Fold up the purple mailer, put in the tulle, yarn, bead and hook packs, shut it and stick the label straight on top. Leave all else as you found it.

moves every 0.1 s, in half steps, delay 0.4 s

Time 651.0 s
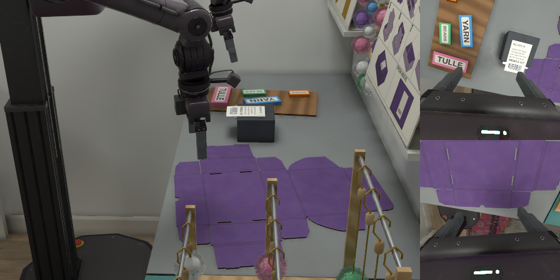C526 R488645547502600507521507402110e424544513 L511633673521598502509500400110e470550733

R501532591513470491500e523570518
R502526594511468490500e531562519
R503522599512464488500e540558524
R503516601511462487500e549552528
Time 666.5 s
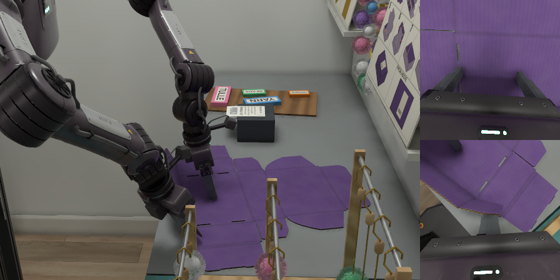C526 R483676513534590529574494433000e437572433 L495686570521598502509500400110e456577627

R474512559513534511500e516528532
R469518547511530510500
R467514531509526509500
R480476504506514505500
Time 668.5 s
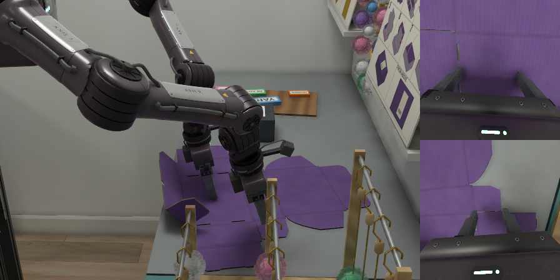C526 R525675519524596513514509401050e459579461 L495686570521598502509500400110e456577627

hold
R498510508
R498516519
R496512522
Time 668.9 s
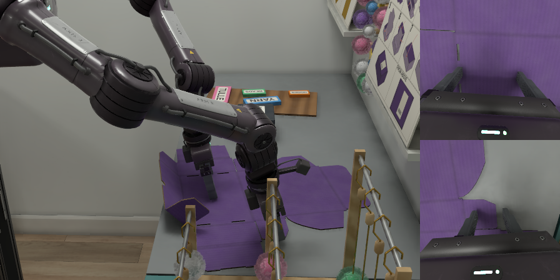C526 R532684518524596512514509401050e461582469 L495686570521598502509500400110e456577627

R496502518
R496494513
R497484510
R497474512
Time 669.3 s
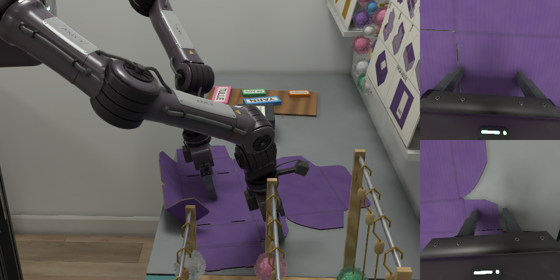C526 R531685519524596512514509401050e461583471 L495686570521598502509500400110e456577627

R497466516
R495460524
R494458531502500501487e512480499
R493458537
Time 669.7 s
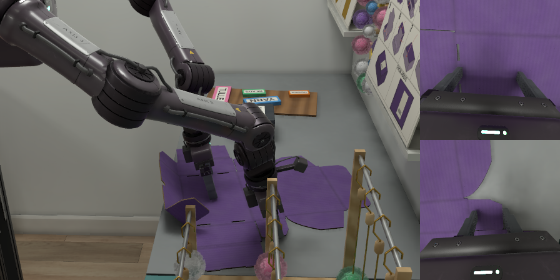C526 R531684521525596511514508401051e462583471 L495686570521598502509500400110e456577627

R492464545
R489472559
R489484570
R486506580503498499500
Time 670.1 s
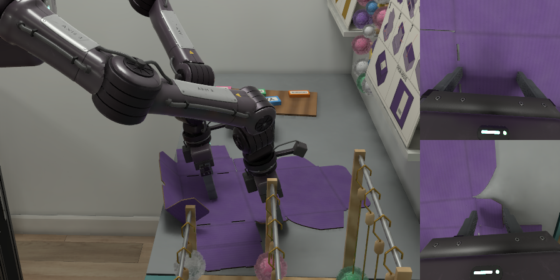C526 R531675524525596511514508401051e463580470 L495686570521598502509500400110e456577627

R488528572 L492518503
R490546557
R493558537
R497556525
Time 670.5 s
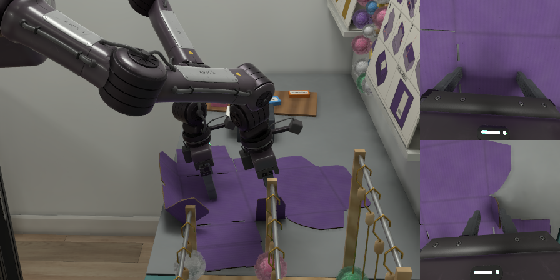C526 R529668535525596511514508401038e465579474 L495686570522598502509500400110e456577627

R497538516e500506529
R494484504500500500500e507486495
R489428490497500501540e515470465 L492512507500500500460
R471416464489500504540 L500480529500496500460e500476527
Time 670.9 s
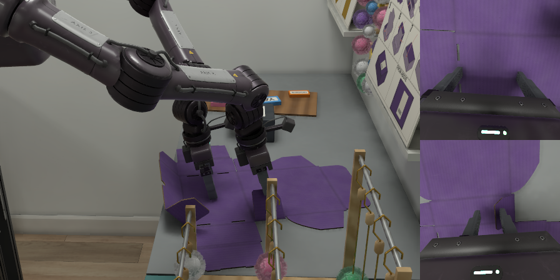C526 R527674547524596511514508401038e465583486 L495686570521598502509500400110e456577627

R450434447483500507540 L504442553497494501460e497456556
R443470466488500506540 L490420557492492494460e482446589
R441504494495500502540 L463426558486494489460e458454606
R443520508 L440440556481496484460e432458618
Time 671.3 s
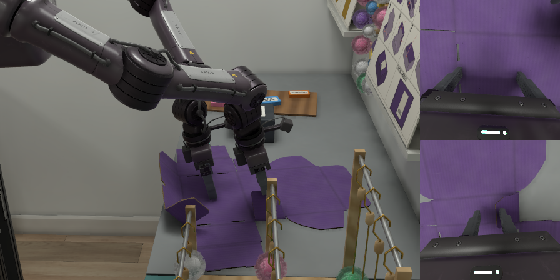C526 R526672549524596511514507401038e466581485 L494686570522598502509500400110e456577627

R449526509 L425452550478496481460e410464619
R456544508 L414464541479498479460e393474608
R461562508 L408480534480498482464e389478589
R465570508 L406512519487498489500
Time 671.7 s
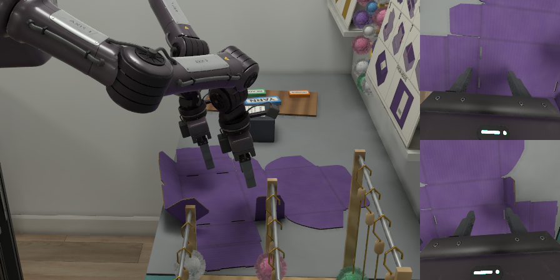C526 R517664542521598503514500401062e466579476 L493673580524597499514496401072e452568645

R472566507 L407542504495500496500
R486550502 L415564497
R495532497 L432572498e475542497
R499520497 L479574503e495540487
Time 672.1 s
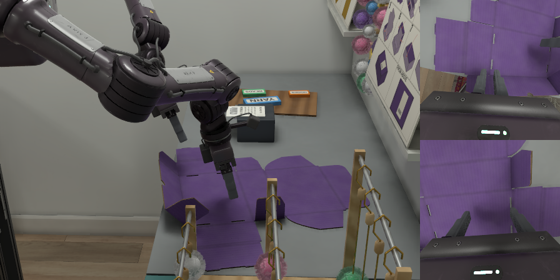C526 R505674545521598502514499401080e463584477 L474663592539591484514477404007e430562668

R498516499 L522566506e518530480
R498516499 L528540502e518514486
R499518497 Le506502496
R499520497
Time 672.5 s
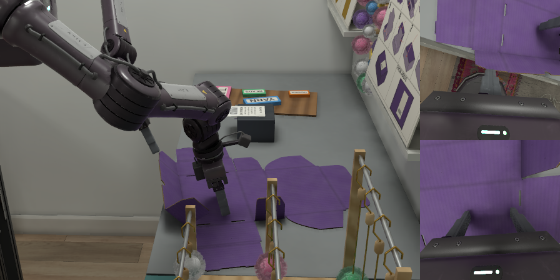C526 R502684546521598502514499401080e460588479 L457674592540590482514475404000e422569670

L500502500
hold
hold
hold
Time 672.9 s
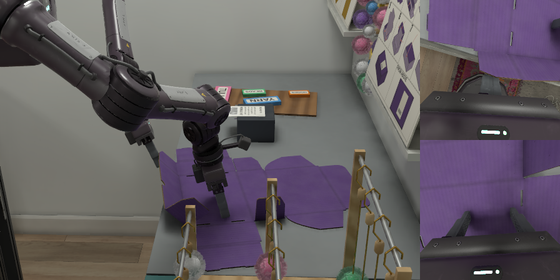C526 R502686546521598503514500401080e460589479 L460683593540590482514474404000e424573667

hold
L500502500
L502502501
hold
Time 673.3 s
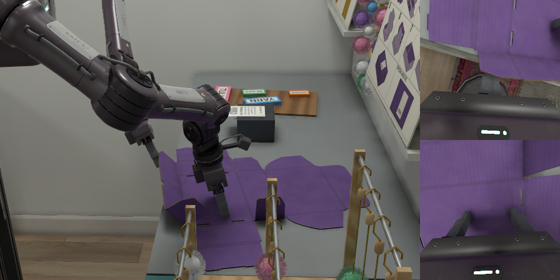C526 R502686546521598503514500401080e460589479 L460683593540590482514474404000e424573667

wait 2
L517486510
L533470518
L544462510
L550462493
L550466475e527486491
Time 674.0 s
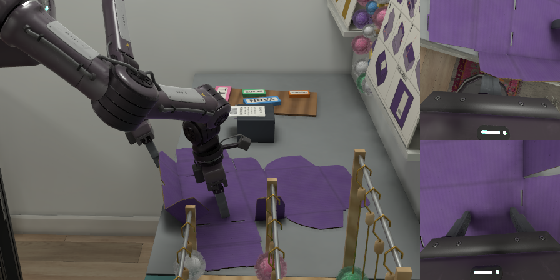C526 R502686546521598503514500401080e460589480 L460683593540590482514474404000e424573667

L544472459e537494482
L535480446e542506473
L524492436e542516467
L508504433e541522462
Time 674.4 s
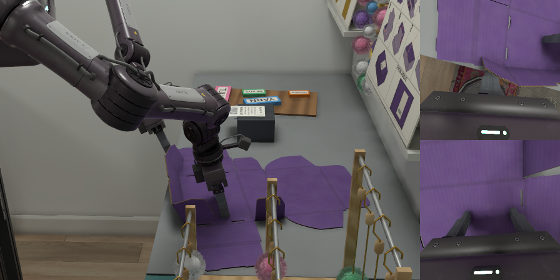C526 R502686546521598503514500401080e460589479 L467677596540590482514474404000e425568669

L493516432498500499500e532528460
L481528442e524530465
L472526458
L478484490
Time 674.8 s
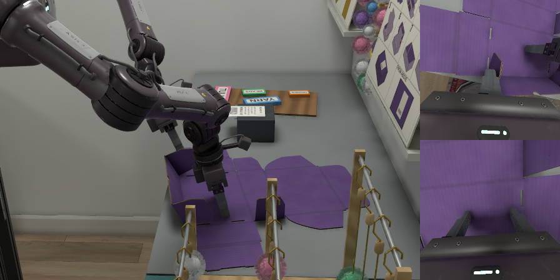C526 R502686546521598503514500401080e460589480 L476671584540590482514475404000e433570663

L490440520500500500540
L517436544504500502540e484454537
L541458553505500504540e495456524
L567488554507500508540e507470508
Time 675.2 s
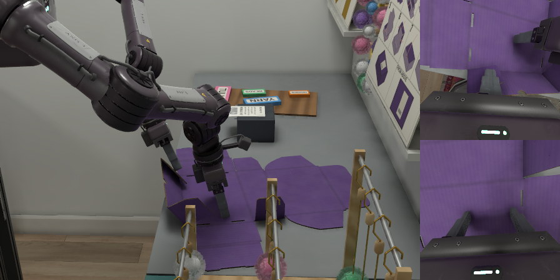C526 R502686546521598503514500401080e460589480 L473675572541589481514474404000e439577655

L584514556509502509540e520480492
L589526554511502510540
L589526554511502510540
L588524553509500509540
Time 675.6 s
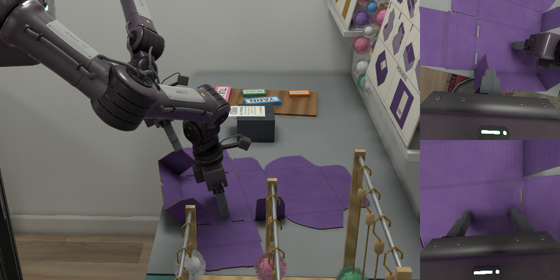C526 R502686546521598503514500401080e460589480 L474664578540590483514475404000e436569662

L588526553509500509537e536496466
L579538549507502508500e538502458
L571550541506502505500e532512456
L558562532e527526453
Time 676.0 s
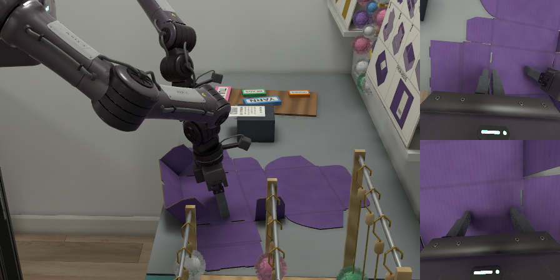C526 R502686546521598503514500401080e460589480 L495667592533594489514484402013e441567658

L542566523e519530456
L523544513
hold
hold
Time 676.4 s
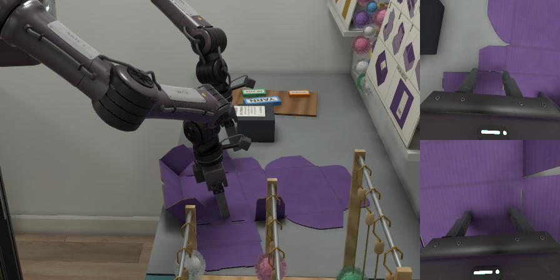C526 R502686546521598503514500401080e460589479 L513675602527596494514490401050e448569649

hold
L502510492
L503516484
L503514479502498501500
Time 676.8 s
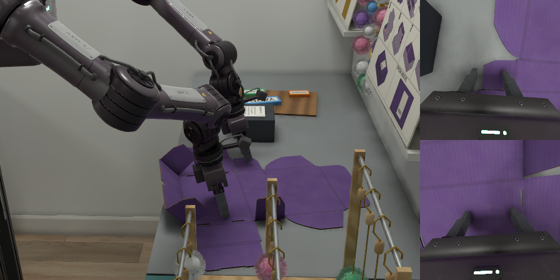C526 R502686546521598503514500401080e460589479 L519684605527596495514491401050e451573643

L502504481
L501494485
L501486489
L500476487
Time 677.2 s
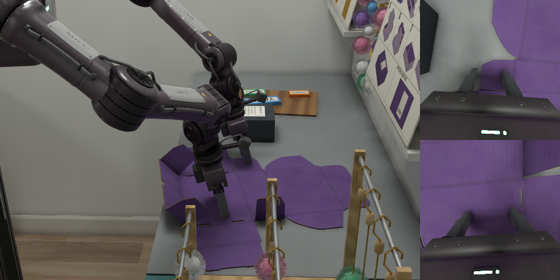C526 R502686546521598503514500401080e460589479 L519685604527596495514491401050e451574641

L502468483
L502462477
L504458469496502498496
L505458462
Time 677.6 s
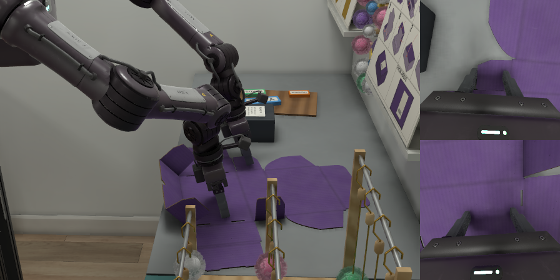C526 R502686546521598503514500401080e460589479 L520684602527596497515493401051e452574640

L506464456e516478490
L508474442497500501500e522486473
L510486429e521500461
L511506421498502499496e524510445
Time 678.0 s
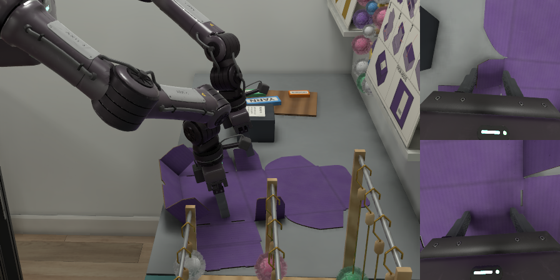C526 R502686546521598503514500401080e460589479 L520675599527596497515493401051e452570642

L510528427
L508550442497500501496
L505566462
L505562476
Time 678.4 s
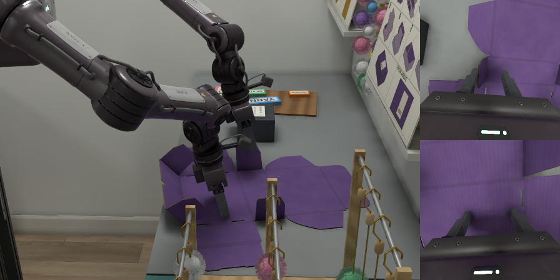C526 R502686546521598503514500401080e460589479 L522668588527596496515492401048e456568637

L501548489501500498496
L496512513
L494476535500500500500
L495468551501500507500e503466539
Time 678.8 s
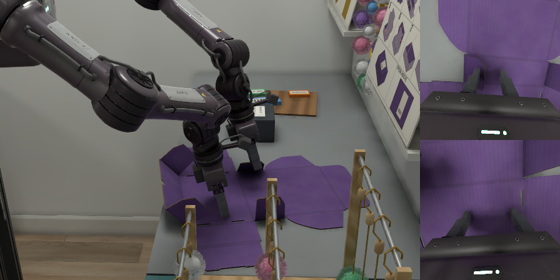C526 R502686546521598503514500401080e460589480 L523676575526596496515491401040e459574624

L496480558504502515500
L499496562507502523500
L500508560509500527500
L501506534507500519500
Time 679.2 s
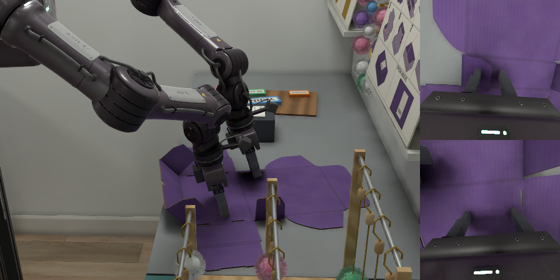C526 R502686546521598503514500401080e460589480 L523678577527596496515492401036e458575625

L499502511
L499502502
L499502502500500500496
L500504500
